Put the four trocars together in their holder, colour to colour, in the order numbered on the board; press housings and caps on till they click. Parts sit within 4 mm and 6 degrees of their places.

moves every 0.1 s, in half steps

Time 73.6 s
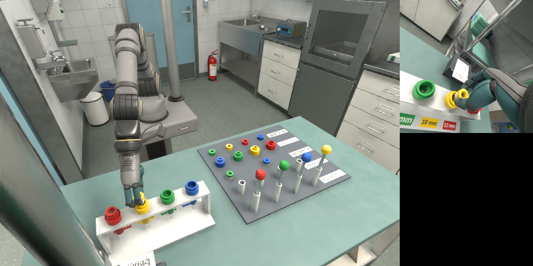C535 R461608336501600500502500400021t513521605i517555605m503555605e446537436

R499514504
R499516502
R500512500
hold
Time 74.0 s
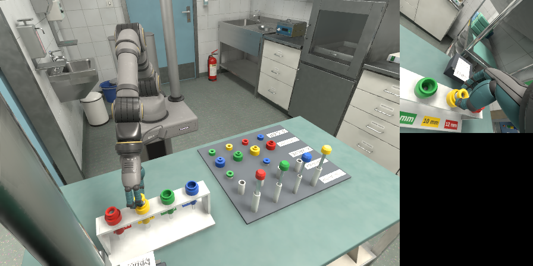C535 R461611337501600500502500400021t513521605i517555605m503555605e446537436

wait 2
Rt500504499i500498500m501499500
R500498500t500501500i500499500m500499500
R500496500t500499500i500501500m500501500
R500494500t500499500
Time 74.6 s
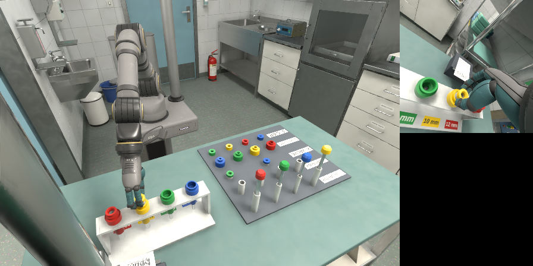C535 R461611337500600500502500400023t512520605i517556606m503555606e446537436

R498488499t500498500i500502500m500502500
R499480502500500497500t500498500i500503500m500503500
R499478509501500496500t500496500i500505500m500505500
R498478520500500493500t500498500
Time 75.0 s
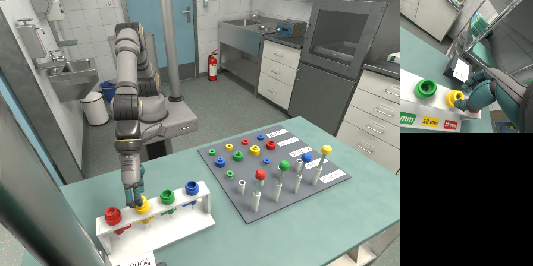C535 R461608337501600500502500400028t512518605i518559606m503559606e446537437

R496488529
R497494532501500496500
R498500523
hold
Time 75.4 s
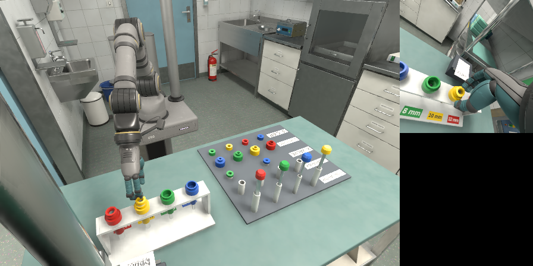C535 R461607342504600500502500400032t512517605i518561606m503561606e445534441

hold
R500500500
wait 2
R498504499
R500508497
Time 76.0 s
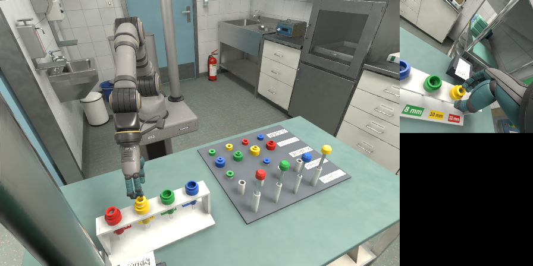C535 R461607342504600500502500400032t512517605i518561606m503561606e445534441

R498516499
R500524500
R500528500
R500530500
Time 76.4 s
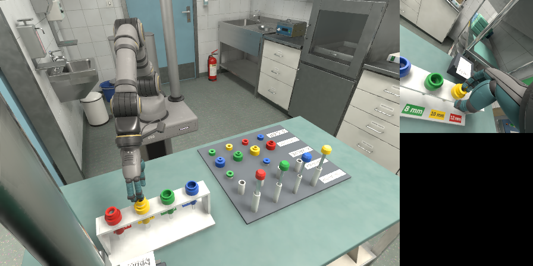C535 R461610342504600500502500400031t512517605i518561606m503561605e445534440

R500528500
R500532500
R502532501503500500500
R500530503m501502501
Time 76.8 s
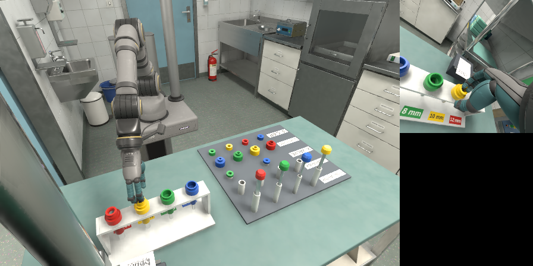C535 R461611342505600497502497400031t512517605i518560605m503560604e445535440

hold
Rm501503502
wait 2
R500512503m500504503
R500498503
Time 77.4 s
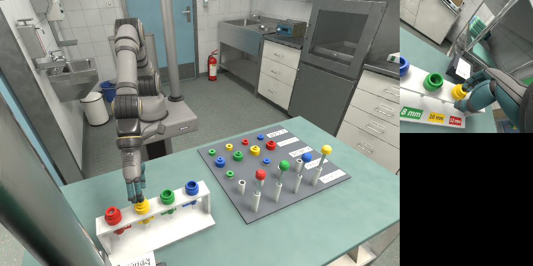C535 R461611342505600497502496400031t512517605i518561605m504560604e445534440

R502494501
Ri500501500
Ri500500499
R500500500i500499500m499502501
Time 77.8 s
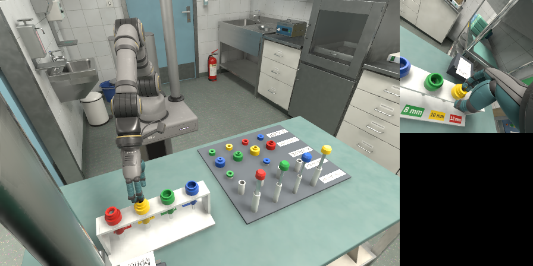C535 R461610342505600499502499400033t512517605i518562605m504562607e445534441

Rm499502500
Rm499501500
Rt500496500i500505500m500506500
R498496499t500491500i500510500m500511499
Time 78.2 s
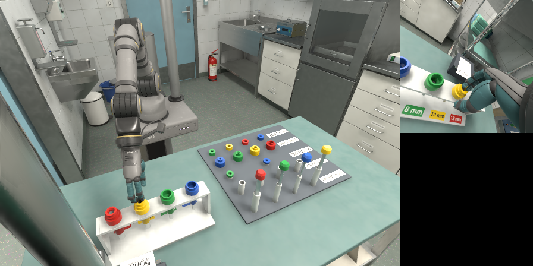C535 R461610342505600500502500400037t512515605i518563606m503566606e445534441

R500488500m500512499
R503476500m500507499
R518466503500496500500m500499499
R541456508500488500500
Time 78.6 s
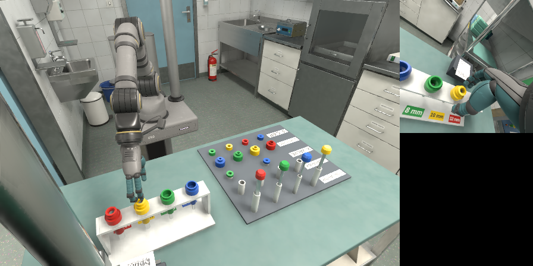C535 R462606343505600500503500400051t512508605i518571606m503573605e445534442

R572460517500480503500m500497500
R601474528500474503500e511494513
R618494538500470503500
R625512546500468503500
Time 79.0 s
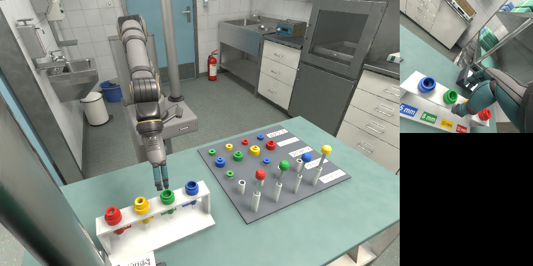C535 R479602347503600501518500402051t512508605i518571606m503571605e447533444

R623528552499468502500
R618540558499468502500
R611548565499470502500
R602554574499470502500
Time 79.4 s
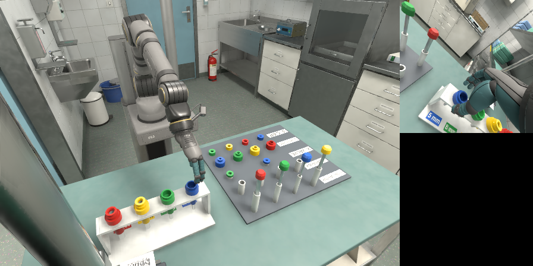C535 R498609357501600500535500406051t512508605i518571606m503571605e451533445

R595558581500470500500
R588562586500470500500
R583564587500472500500
R579568589499472502500
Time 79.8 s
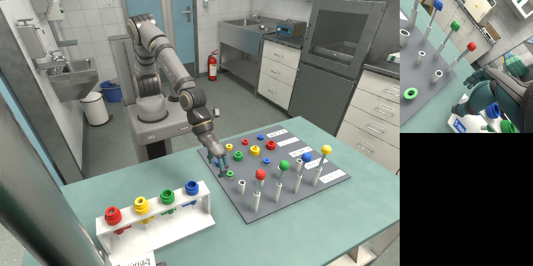C535 R513619371501600500550500414051t512508605i518571606m503571605e455533446

R571574586499472502500
R565580581500474503500
R551578566502478501500
R534570545500486500500
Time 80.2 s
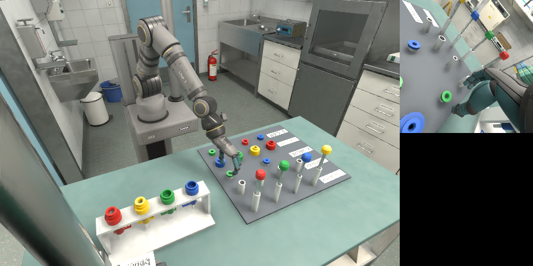C535 R524632384499600500562500422051t512508605i518571606m503571605e463534447

R520552524500492500500
R507530510
hold
hold
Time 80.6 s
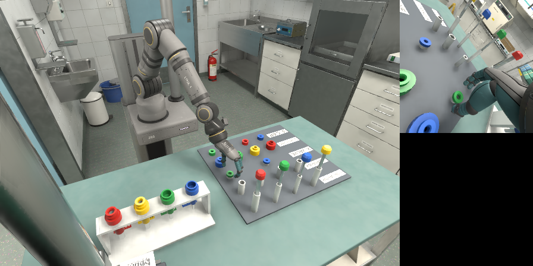C535 R525637387499600500564500423051t512508605i518571606m503571605e468536447

hold
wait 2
R500516497t501504500i500495500m500494500
R501530496t501509500i500489500m500489500
R501534496t500510500i500489500m500488500
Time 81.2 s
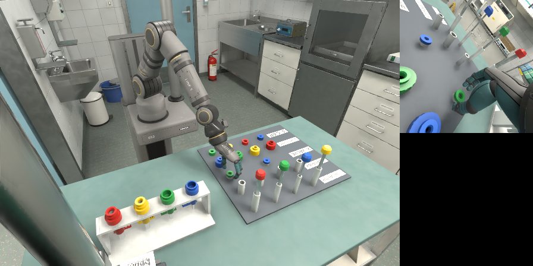C535 R525640386499600500564500423038t513513605i518563606m503563605e469537446

R500522497t500511500i500488500m500488500
Rt500511500i500493500m500495500
Rt500505500i500493500m500494500
Rt500501499i500498499m500498499
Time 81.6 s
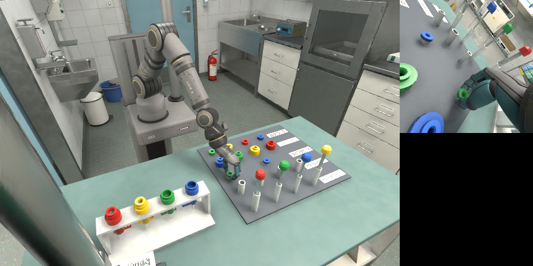C535 R525642386500600500564500423021t513521605i518555606m503555606e471539445

R498500499t500504498i500495498
Rt500506498
Rt501507499i500496499
R498488499
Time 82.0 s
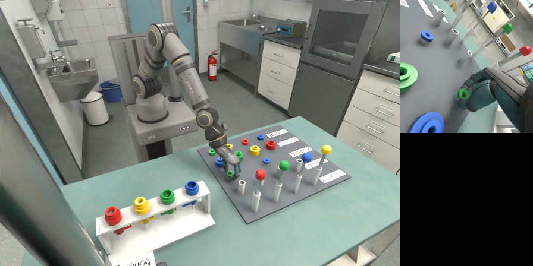C535 R525642386499600500564500423021t513522604i518554605m503555605e471539445

R498470496
R489444485500504500500m501498500
R478422469501510498500
R463410451501516498500
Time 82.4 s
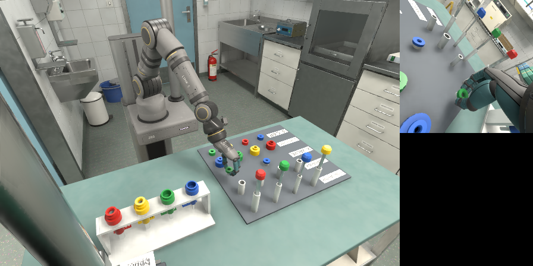C535 R523633383500600500562500421020t513522605i518554605m504555605e466536446

R452408433500520500500
R442412423500522500500
R436418417500524500500
R429422417501526498500
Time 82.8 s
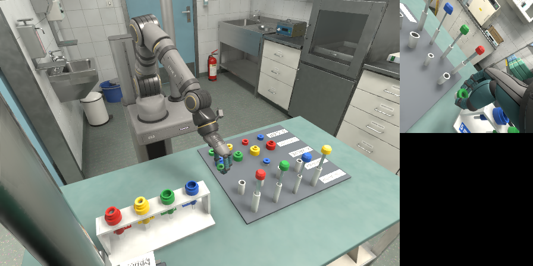C535 R514619371500600500551500414020t513522605i518554605m504555605e457533446

R422428419500526500500
R416432422500528500500
R409438425500528500500
R403444425500528500500
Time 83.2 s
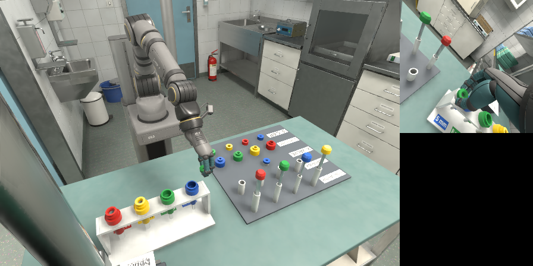C535 R500608358500600500537500407020t513522605i518554605m504555605e453533445

R398454426500528500500
R397470431500530500500
R398490436500530500500
R413514447500526500500
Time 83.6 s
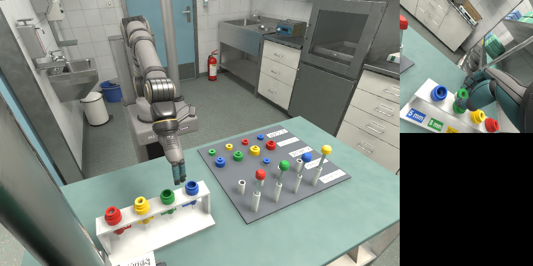C535 R484603347501600500521500402020t513522605i518554605m504555605e449533443

R437532464500518500500
R464534479
R484524491
R495510496499502502500
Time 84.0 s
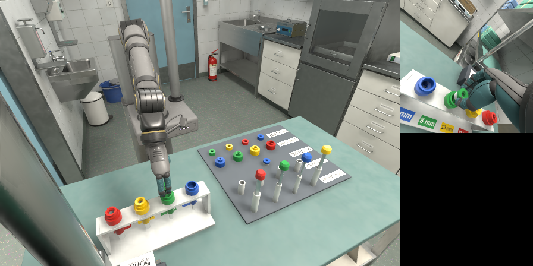C535 R477608343501600500515500401020t513522605i518554605m504555605e449535439

hold
R500500500
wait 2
R500504500
R499508502
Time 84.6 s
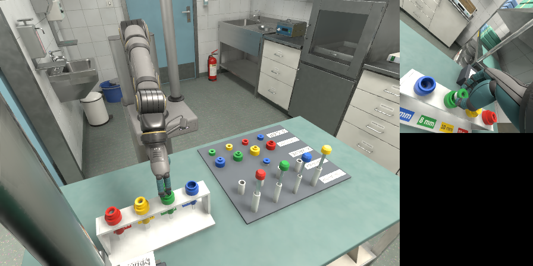C535 R477608343500600500514500401020t513522605i518554605m504555605e449535439

R499516502
R497516500
R500514500
hold
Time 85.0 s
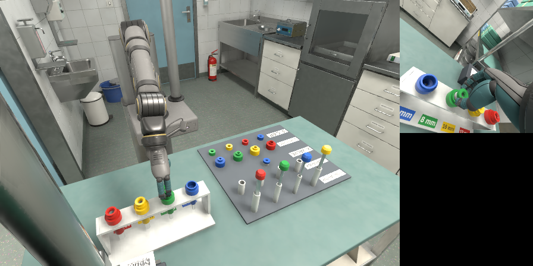C535 R477611343500600500514500401020t513522605i518554605m504555605e449536439

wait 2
R498500499t501504499i500497499
R498498499t500501500i500499500m500499500
R498496499t500499500i500501500m500501500
R500494500t500499500i500501500m500502500
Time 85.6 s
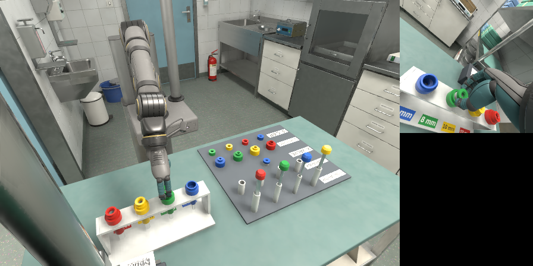C535 R477611343500600500514500401023t513521605i518555605m504556606e449536439

R500488500500500497500t500498500i500502500m500502500
R499480502501500496500t500498500i500503500m500503500
R496478509501500496500t500496500i500505500m500505500
R495480521502500494500t500498500
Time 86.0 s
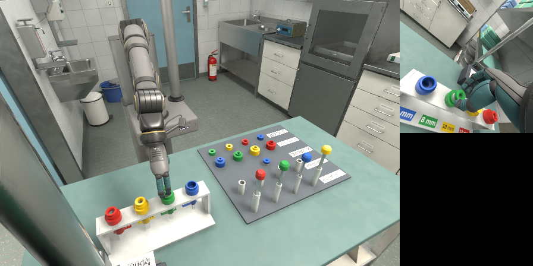C535 R477608344502600500514500401029t513518605i518559605m504560606e448535440

R495488528
R495494531500500493500
R496500522
hold
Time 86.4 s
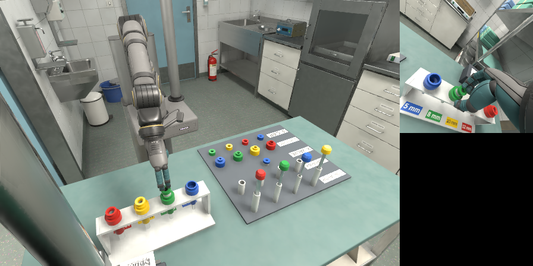C535 R476607349505600500514500401031t513518605i518561605m504561606e447533444

R498500503
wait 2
R500504500
R500508500
R500516500
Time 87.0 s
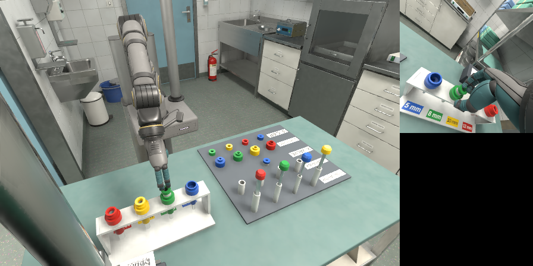C535 R476607349505600501514500401031t513518605i518561605m504562606e447532444

R498522499
R498528499
R498534499i499500500
R498536499i499501500
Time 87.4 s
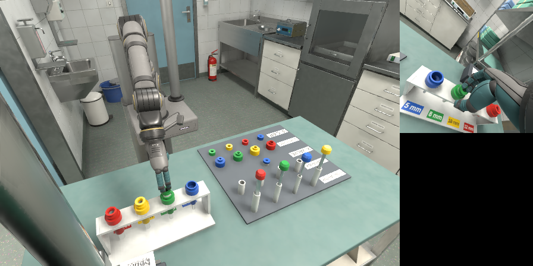C535 R476610349506600499514499401029t513517605i518559605m504559604e447533444

R498536499i499503501
hold
Ri500504501m499503502
Ri500505501m499504502
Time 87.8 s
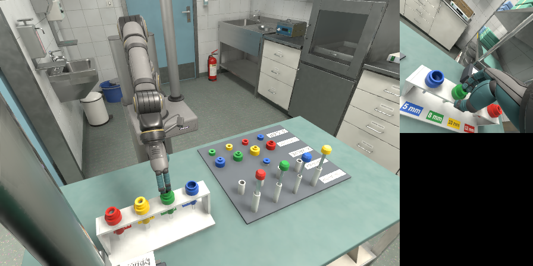C535 R476611349506600498514497401029t513517605i517559605m503559604e447533443

Rm499504503
Rm499505503
Ri500505502
Ri501506502m500506504
R497514500
R497500500m500506503
R500496500i500506501m500506503
